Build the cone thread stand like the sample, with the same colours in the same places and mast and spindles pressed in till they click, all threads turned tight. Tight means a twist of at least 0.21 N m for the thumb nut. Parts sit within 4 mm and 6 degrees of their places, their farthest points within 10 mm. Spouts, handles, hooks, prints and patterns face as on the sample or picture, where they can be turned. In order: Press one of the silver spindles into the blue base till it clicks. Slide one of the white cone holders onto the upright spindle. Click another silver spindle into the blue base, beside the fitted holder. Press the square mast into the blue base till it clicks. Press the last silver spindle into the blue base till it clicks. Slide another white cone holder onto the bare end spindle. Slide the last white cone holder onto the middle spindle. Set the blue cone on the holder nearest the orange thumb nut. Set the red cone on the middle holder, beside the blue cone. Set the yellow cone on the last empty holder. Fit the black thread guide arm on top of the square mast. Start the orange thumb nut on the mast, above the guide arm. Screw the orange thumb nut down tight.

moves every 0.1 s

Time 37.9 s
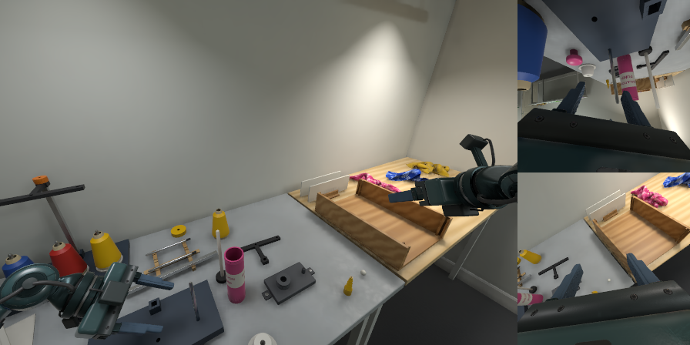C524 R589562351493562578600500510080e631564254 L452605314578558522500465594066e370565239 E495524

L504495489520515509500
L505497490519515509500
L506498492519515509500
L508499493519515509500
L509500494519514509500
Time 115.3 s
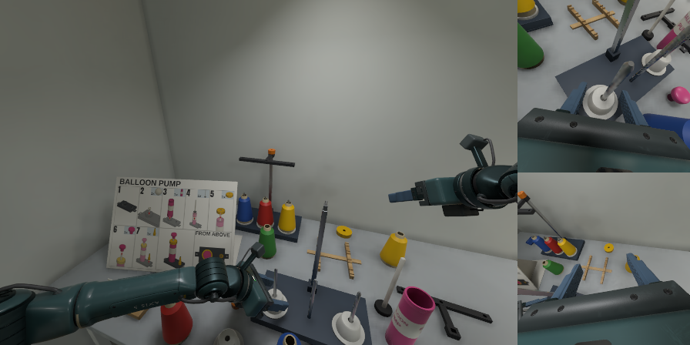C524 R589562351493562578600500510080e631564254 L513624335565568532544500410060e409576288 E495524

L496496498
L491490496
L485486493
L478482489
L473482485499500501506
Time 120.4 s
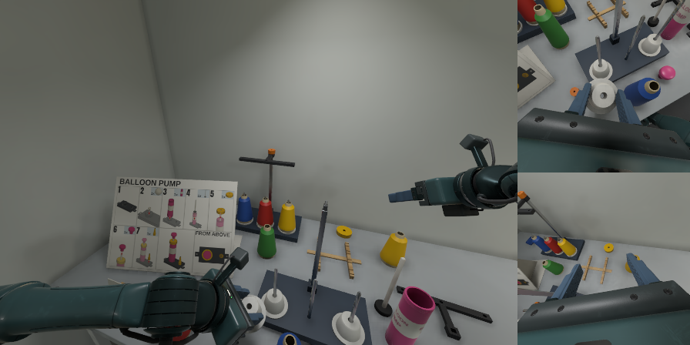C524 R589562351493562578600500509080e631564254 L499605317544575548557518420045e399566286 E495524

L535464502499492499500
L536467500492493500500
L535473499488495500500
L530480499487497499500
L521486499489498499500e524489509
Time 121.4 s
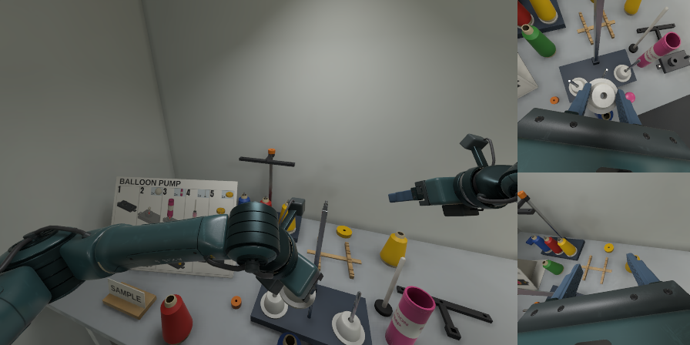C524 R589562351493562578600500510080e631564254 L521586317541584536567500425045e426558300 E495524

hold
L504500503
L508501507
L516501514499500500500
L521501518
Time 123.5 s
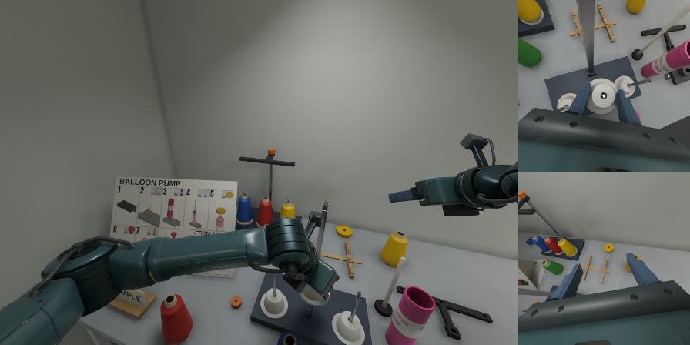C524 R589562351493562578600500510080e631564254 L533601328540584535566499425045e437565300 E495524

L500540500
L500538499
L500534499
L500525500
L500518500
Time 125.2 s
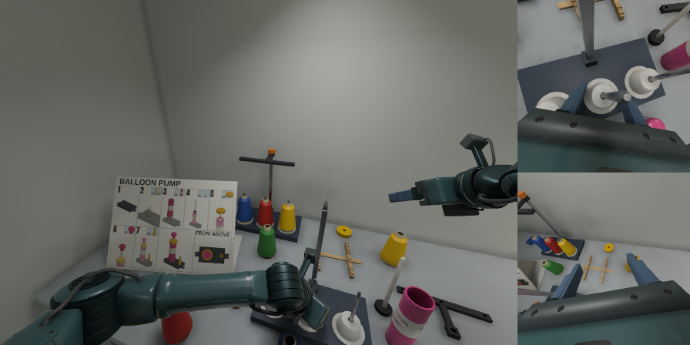C524 R589562351493562578600500510080e631564254 L533625327540585535567500425060e437576296 E495524

L499498499
L498495498
L495489496
L492484493
L489478488500502499500
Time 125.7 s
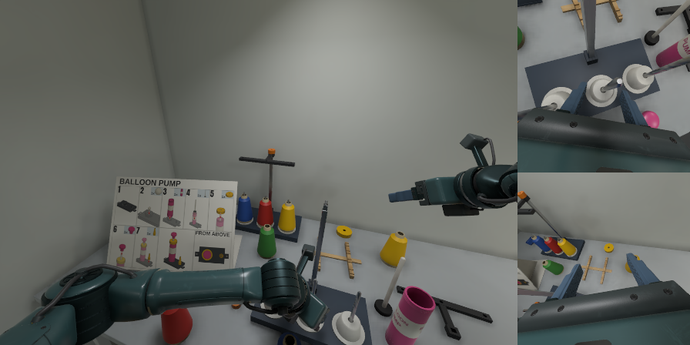C524 R589562351493562578600500510080e631564254 L531620325540584535566500425060e434575297 E495524

L486473484500503498522
L483470479501507497500
L480470474501511496500
L475473470502516494500
L471479468503519492500e449491483
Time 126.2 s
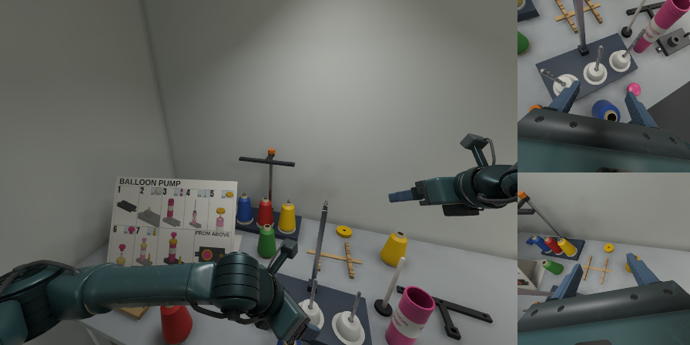C524 R589562351492562578600500510080e631564254 L520604312554579529550497413082e418570295 E495524

L466488469503521492500
L463495473503520492500
L465501480503517493500
L469503486503513494500
L479504491502508497500
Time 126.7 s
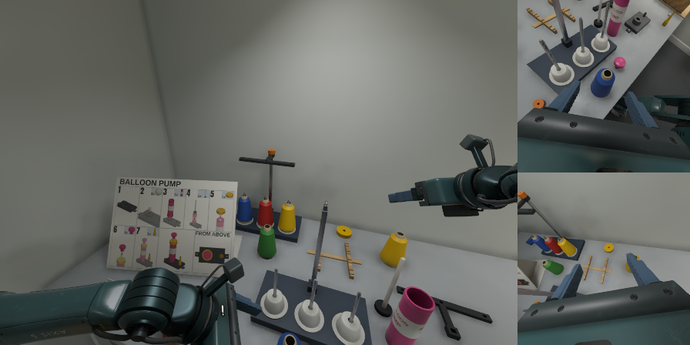C524 R589562351492562578600500510080e631564254 L502603300570570515522500402082e391567279 E495524

L487503495501504499500
L494502498500502499500
hold
hold
L500500500
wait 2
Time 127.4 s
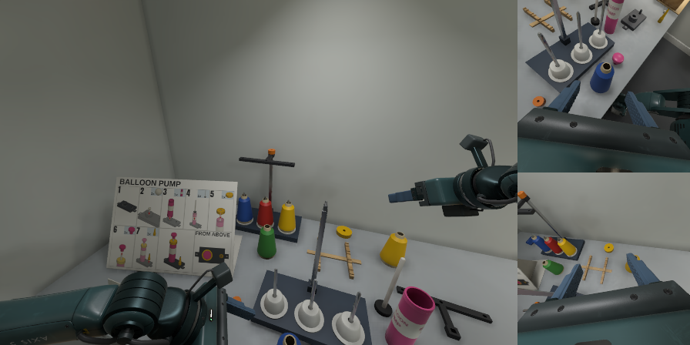C524 R589562351493562578600500510080e631564254 L499604299571569514519500402082e387567274 E495524

L503502501
L507506501
L513512502
L519516503
L521519504
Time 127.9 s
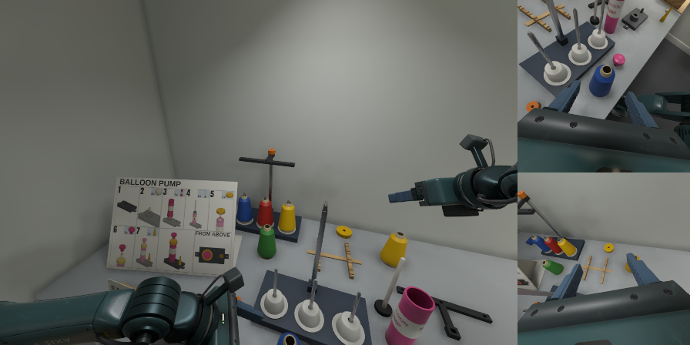C524 R589562351493562578600500510080e631564254 L505608300571569513519500402082e392571278 E495524

L521520504e520512512
L520519504501501500500
L518517504
L516515503500500500500
L513513502
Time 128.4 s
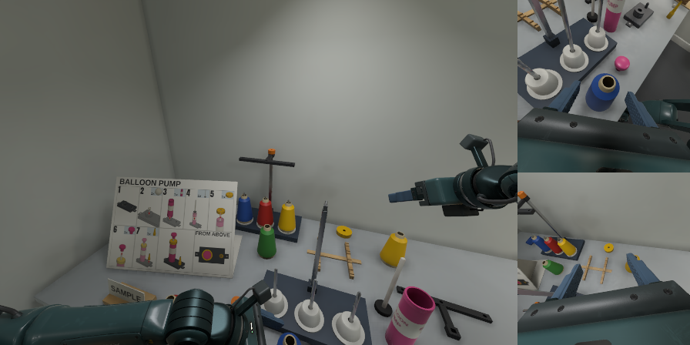C524 R589562351493562578600500509080e631564254 L515618302571569513518500402082e402577283 E495524

L508509502
L504505501
hold
L501500500
L500500500500500500460
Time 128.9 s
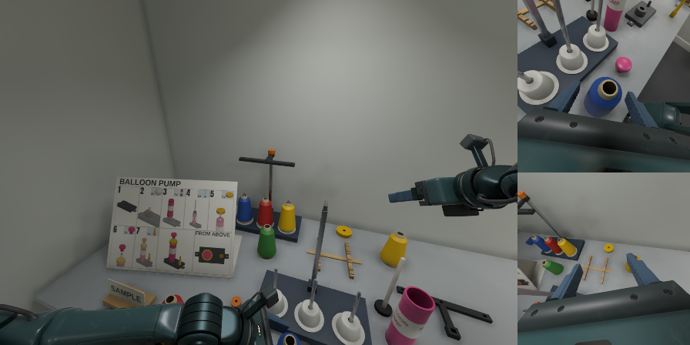C524 R589562351493562578600500510080e631564254 L518621303571569513518500402082e405579283 E495524

L500500500500500500460
L500500500500500500460
L500500500500500500460
L500500500500500500460
L500500500500500500490
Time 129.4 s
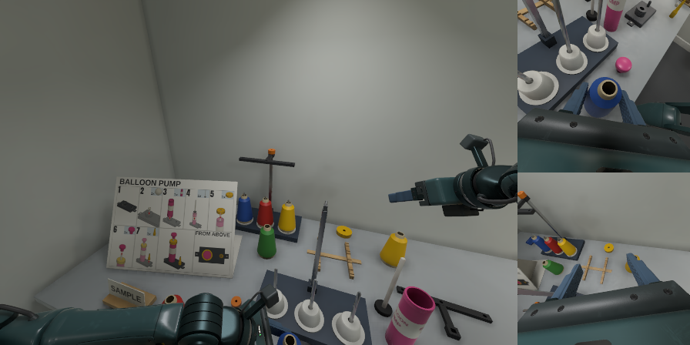C524 R589562351493562578600500510080e631564254 L518621303571569513518500402055e405579283 E495524

L500500500500500500490
L500500500500500500490
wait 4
L500496500
L500491500
L499482501
L496474503500499500500
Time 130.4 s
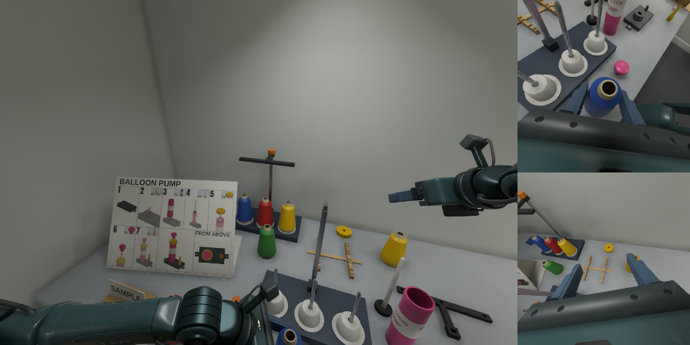C524 R589562351493562578600500510080e631564254 L518617303571569513518500402054e404578284 E495524

L491466508500497501500
L485461513500495500500
L478459519500493500500e482473499
L472458524500491500500e480470496
L470457526500490500500
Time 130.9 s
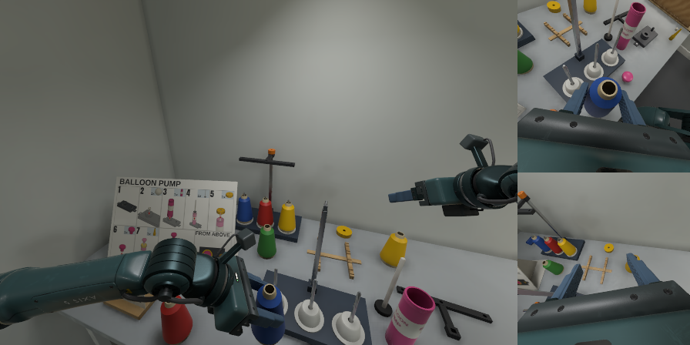C524 R589562351493562578600500510080e631564254 L506594313568570522531500405054e397565284 E495524

L470457527500490500500
L472460525500491500500
L476467521501493500500
L483477514501495500500
L490486509500496500500
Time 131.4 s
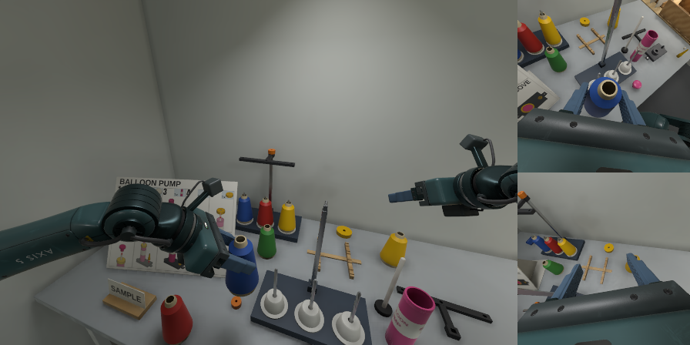C524 R589562351493562578600500510080e631564254 L494577323565570531542500409054e389554280 E495524

L495494505
L498498502
L500499500
hold
hold
hold
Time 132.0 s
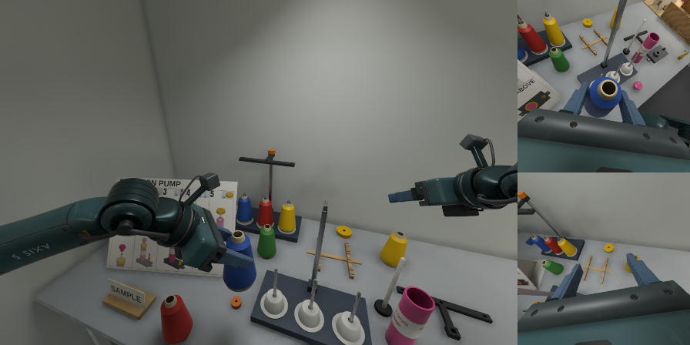C524 R589562351493562578600500510080e631564254 L492575324564570532544500410054e389554280 E495524

L505500503
L512501506
L521501511
L529501515
L532503517e529498522
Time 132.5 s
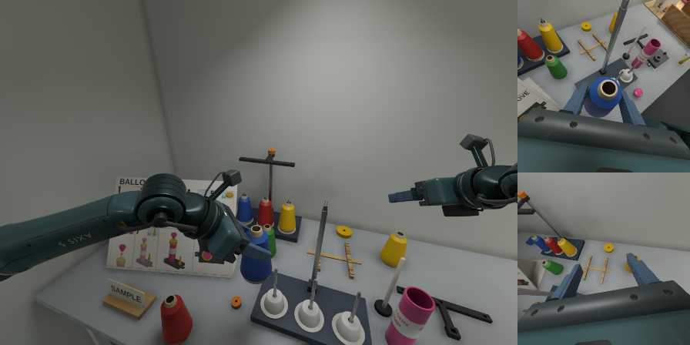C524 R589562351493562578600500509080e631564254 L503576329564570531544500410054e397554287 E495524

L531507517e528499519
L524514513
L516521508
L509530505
L504536502
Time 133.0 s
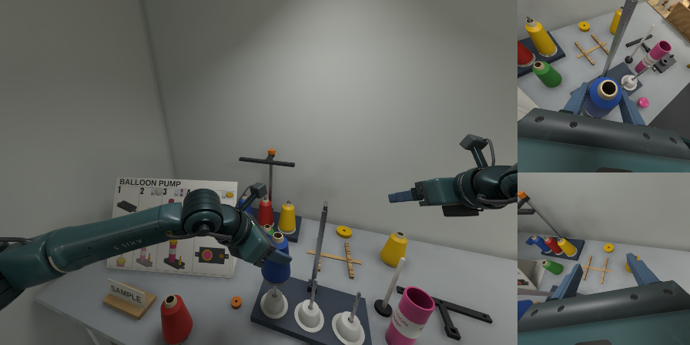C524 R589562351493562578600500510080e631564254 L513587335564570532544500410054e407558293 E495524

L501538501
L500538500
L499535500
L499530500
L500525500
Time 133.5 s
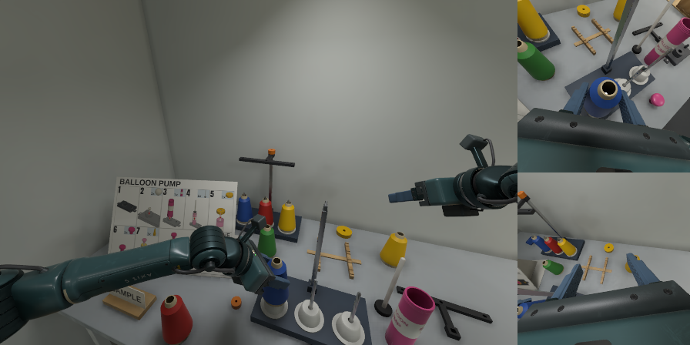C524 R589562351493562578600500510080e631564254 L513606335564570532544500410054e407568290 E495524

L500521500
L500516500
L500513500e500503499
L500508500
L499504500
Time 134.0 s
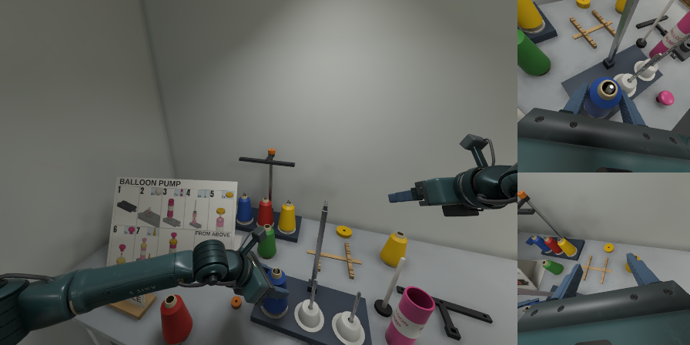C524 R589562351493562578600500510080e631564254 L513613335564570532544500410054e408572289 E495524

L500502500
L500501500
hold
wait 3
L499500499500500500520
hold
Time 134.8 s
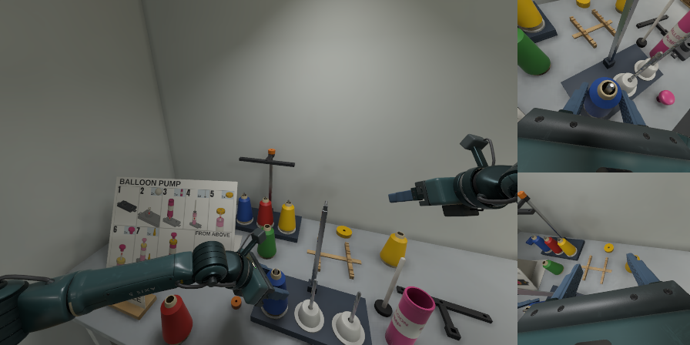C524 R589562351493562578600500510080e631564254 L513614335564570532544500410059e408572289 E495524

hold
hold
hold
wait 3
L499499499
L496496498
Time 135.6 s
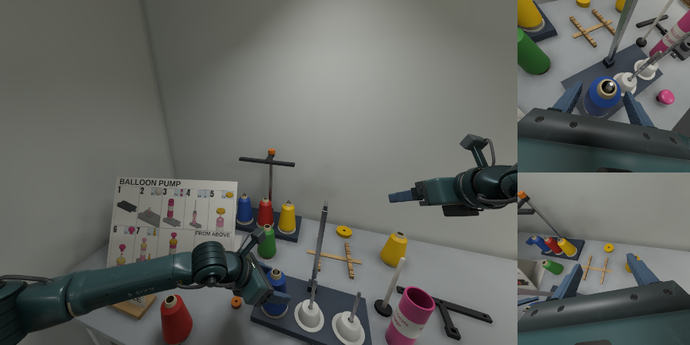C524 R589562351493562578600500510080e631564254 L512613334564570532544500410074e407572289 E495524

L491490496
L486484493
L480479490
L474476488500500500508
L468477487500498500500
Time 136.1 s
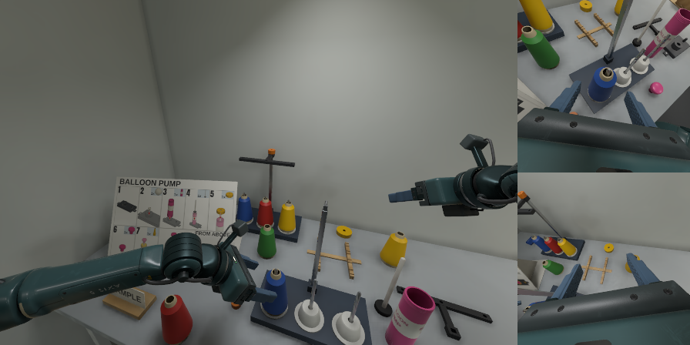C524 R589562351493562578600500510080e631564254 L502603330564569533545501411082e398567285 E495524

L463481487500496500500
L457488486500494500500
L454495486500493501500e465488465
L451499486500493501500e465487459
L450501486500493500500e469488454
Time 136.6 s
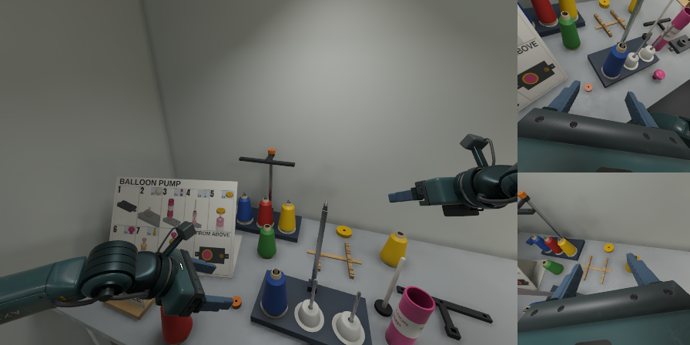C524 R589562351492562578600500510080e631564254 L477598322559570541555502417082e380561267 E495524

L448503485499493500500
L448504485499494499500
L449505486500495499500
L450506488500496499500
L455507489500497500500
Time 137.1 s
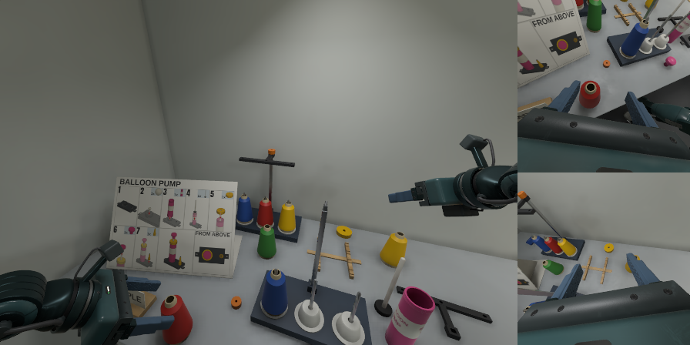C524 R589562351492562578600500510080e631564254 L449601314556569546563501422082e367553238 E495524

L461508491500497500500
L473507494500497499500
L484504497
L493502499
L497501500
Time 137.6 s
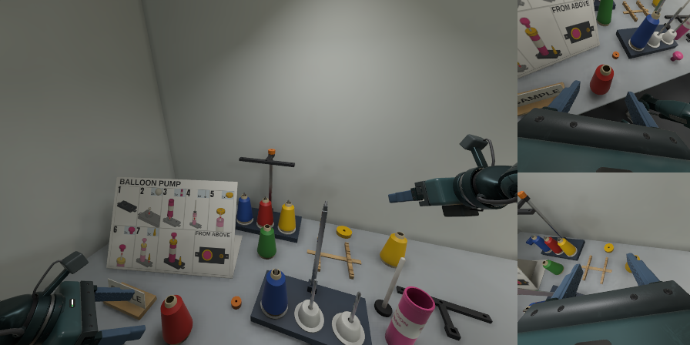C524 R589562351493562578600500510080e631564254 L438604311555569548565500424082e366548225 E495524

hold
hold
hold
L503503502
L505506504
L509512507499500500500
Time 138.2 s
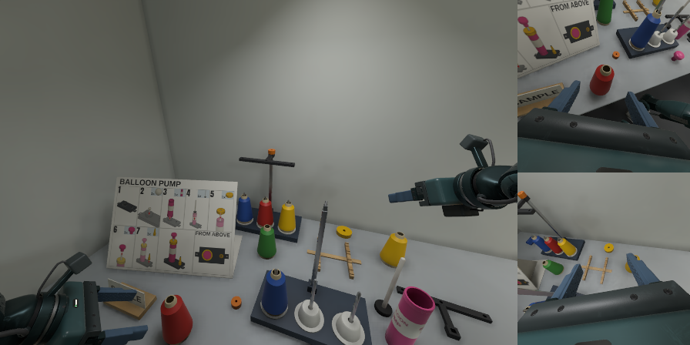C524 R589562351493562578600500510080e631564254 L439605312555569547565500424082e366549227 E495524

L513517511
L515520513
L515520513500500501500
L515519512
L514518512
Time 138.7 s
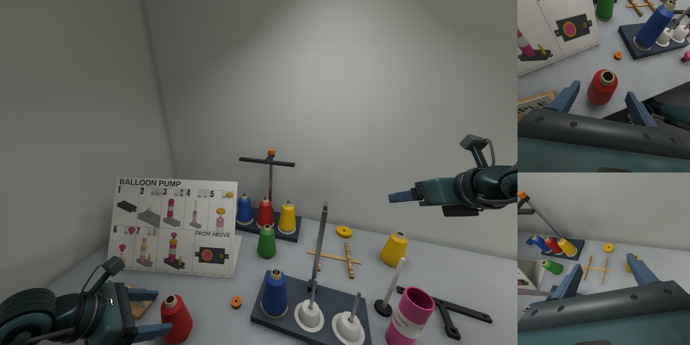C524 R589562351493562578600500510080e631564254 L446614318554570547565500424082e368557239 E495524

L512515510e506509519
L509512508
L506507506
L503505503
L501502501
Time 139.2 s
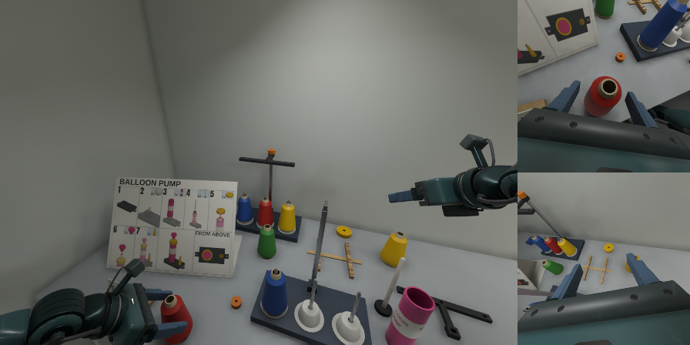C524 R589562351493562578600500510080e631564254 L452621323554570547565500424082e370561246 E495524

hold
hold
L500500500500500500460
L500500500500500500460
L500500500500500500460
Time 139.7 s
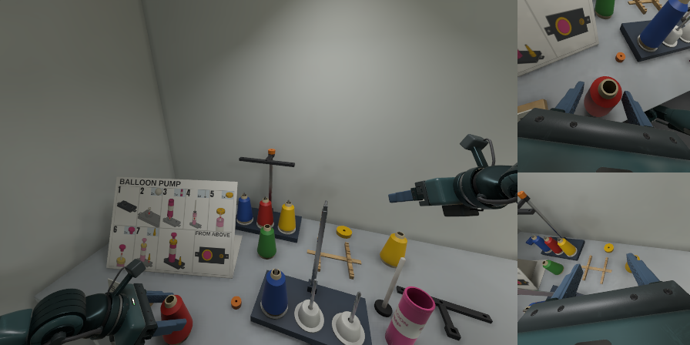C524 R589562351493562578600500510080e631564254 L452621323554570547566500424065e371561246 E495524

L500500500500500500460
L500500500500500500460
L500500500500500500490
L500500500500500500490
L500500500500500500490
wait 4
L500496500
L500491500
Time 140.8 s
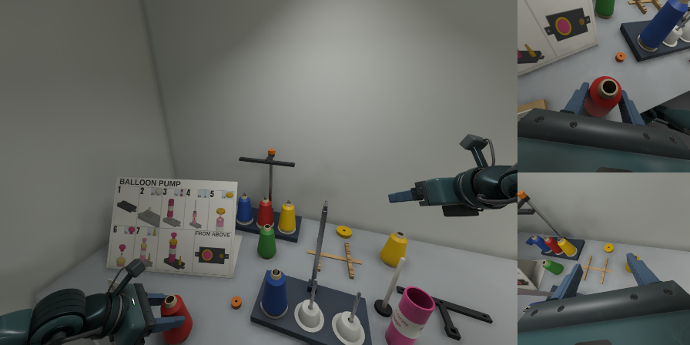C524 R589562351493562578600500510080e631564254 L452621323554570547565500424053e370561246 E495524

L501484500
L504478499
L512474498501499500500
L521473497502499500500
L532475495504500499500
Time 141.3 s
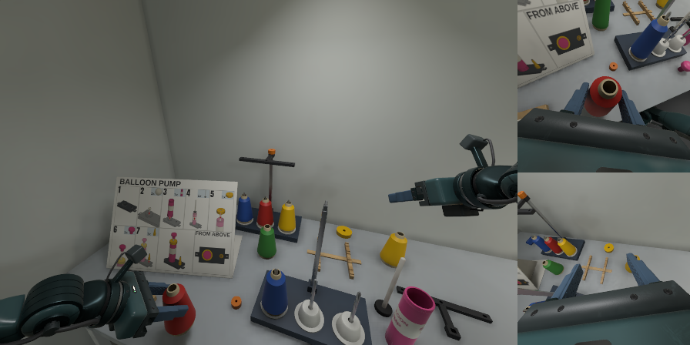C524 R589562351493562578600500510080e631564254 L457609322553569549566501425053e370559247 E495524

L540477493504499499500
L545478491503499500500
L547477491e521511540
L546478491501500500500e526508543
L547477491e531507545
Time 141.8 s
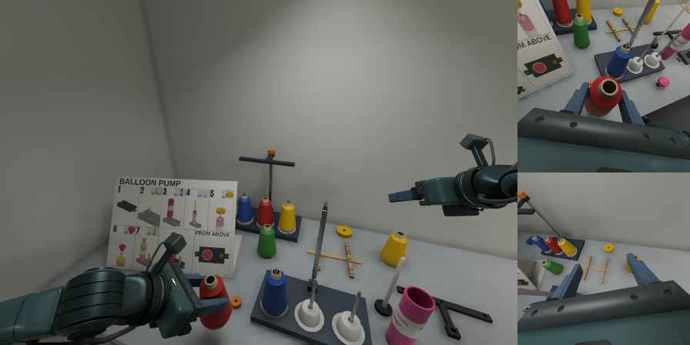C524 R589562351493562578600500509080e631564254 L480596318553567552567505426053e380565266 E495524

L547476492e538504546
L547475492e544500546
L546475493498500500500e548493544
L544474494497501500500
L539475495497501500500
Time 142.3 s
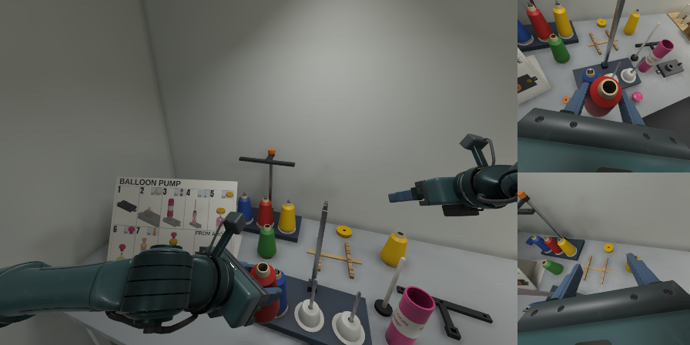C524 R589562351493562578600500509080e631564254 L506582314554568551567502426053e404563290 E495524

L532479497498501500500
L522485498498501500500
L513491499
L505496500
L502498500500500500500
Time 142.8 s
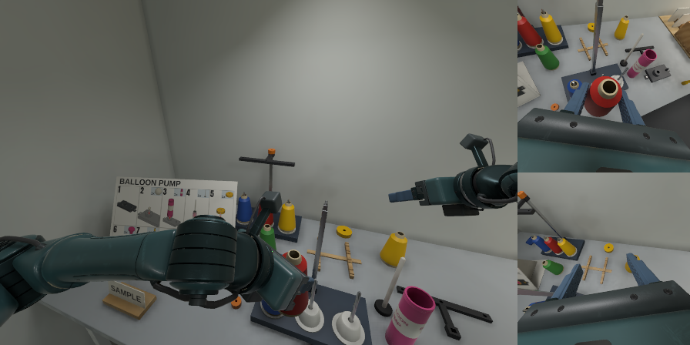C524 R589562351493562578600500509080e631564254 L517575313554569548566500425053e416559297 E495524

hold
hold
hold
L504500504
L510500509
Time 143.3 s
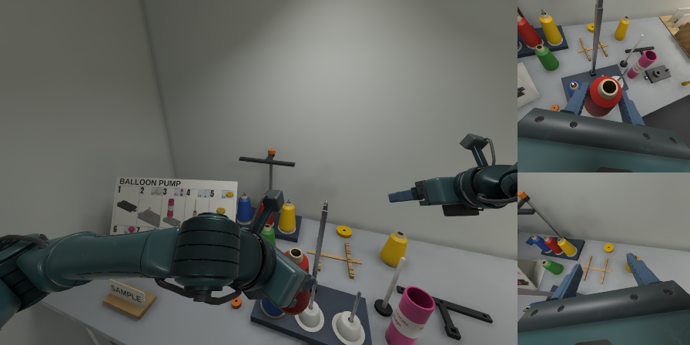C524 R589562351493562578600500510080e631564254 L518575314554569548566500425053e417558297 E495524

L518500516499500500500
L524501521
L527503523
L526506522
L520513517
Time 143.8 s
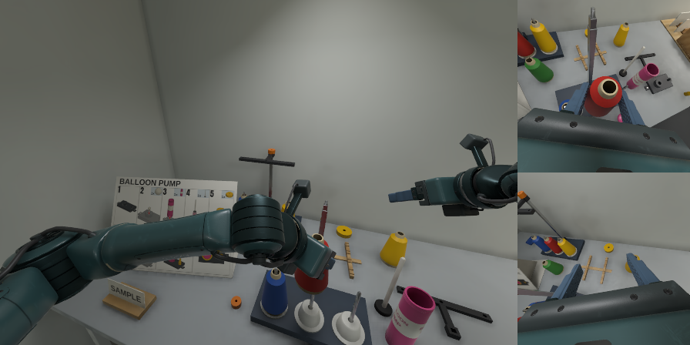C524 R589562351493562578600500509080e631564254 L531578325554570547566499425053e428558300 E495524

L513521511
L507530506
L503535503
L501539501e497519494
L500539500e496517494
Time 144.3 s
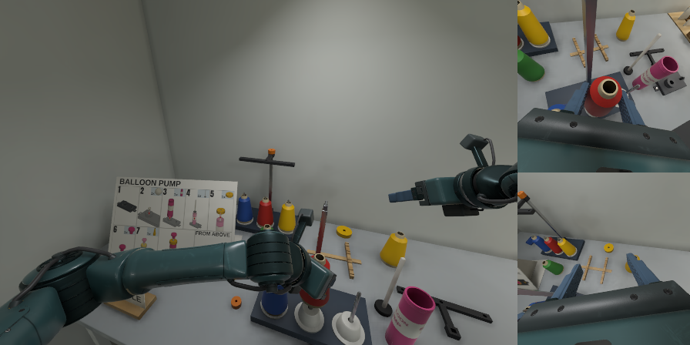C524 R589562351493562578600500509080e631564254 L534596328554570547566499425053e430567299 E495524

L499535500
L499530500
L500524499
L500520499
L500516500
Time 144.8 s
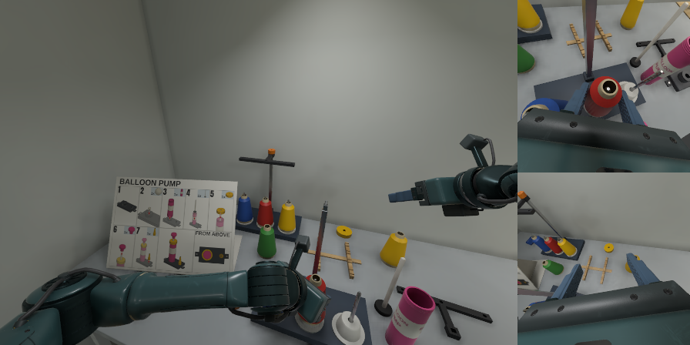C524 R589562351493562578600500510080e631564254 L534609328554570547566499425053e429575296 E495524

L499513500
L500508500
L500505499
hold
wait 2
L499501500
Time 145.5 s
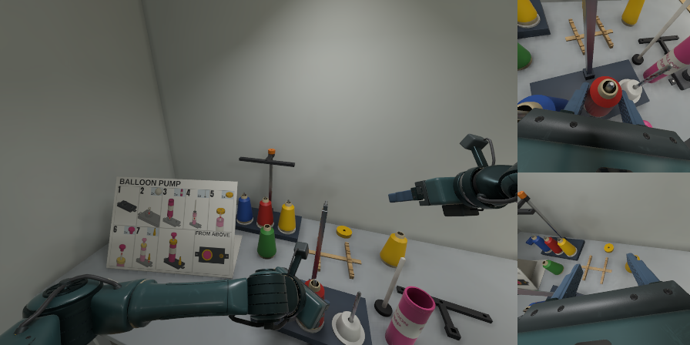C524 R589562351493562578600500510080e631564254 L533614328554570547566499425053e429578295 E495524

L498501499499500500521
hold
hold
hold
hold
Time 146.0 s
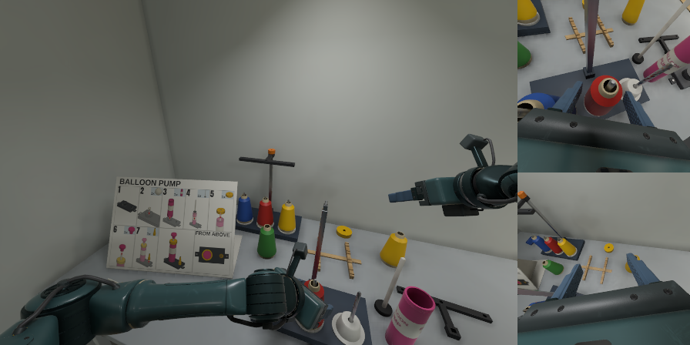C524 R589562351493562578600500510080e631564254 L533614328554570547566499425074e429578294 E495524

hold
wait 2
R503505502498502499503 L499498499
R507512505496504498500 L496495497
R512522509494507497500 L492490493
R516531511492509496500 L488485490
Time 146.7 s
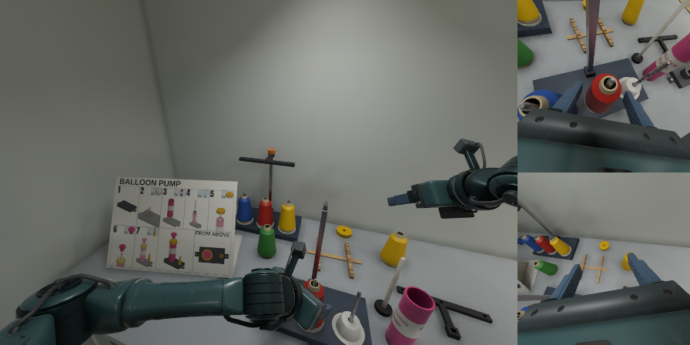C524 R592567353499566575600498504083e631562256 L531612326554570547566499425074e427577294 E495524

R520540512492510497500 L483478486
R523547511494509498500 L477474484
R525549508498506500500 L472474486500498500500e475486497
R526549506500503502500 L467474491500496500500e471485495
R524541505502500503500 L460477499501494500500e467486491
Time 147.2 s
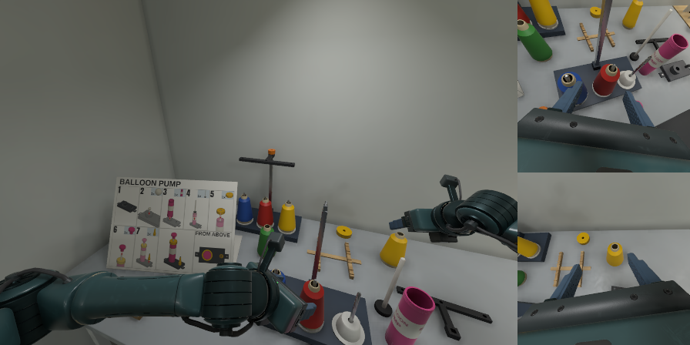C524 R605592359509572569600496491083e630567254 L518598319553570549569499427074e415571293 E495524

R521534504504499503500 L454480506501492500500e463487486
R514523503503499502500 L452482510501490500500e462487483
R508514501502499501500 L450482511501489500500e462486480
R504505501 L450483511500490499500e464487476
L449482512501490499500e464487472
